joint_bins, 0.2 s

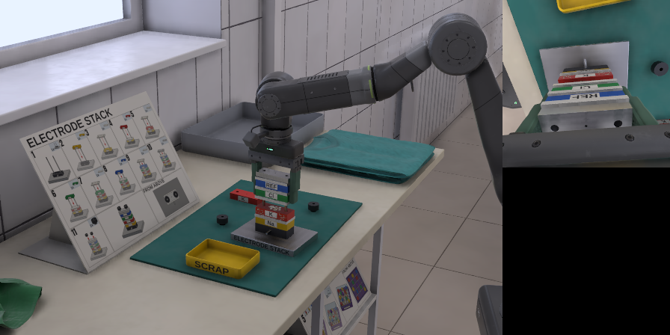R joints 2 37 65 0 77 -68, 623 -83 116, 0 0 -100, 91 -41 0, 80. Torso joints 374. Camera 446 1399 739, 14 -92 -35, -99 -15 0

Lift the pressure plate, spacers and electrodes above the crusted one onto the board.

128 124 119 128 141 128 174 128
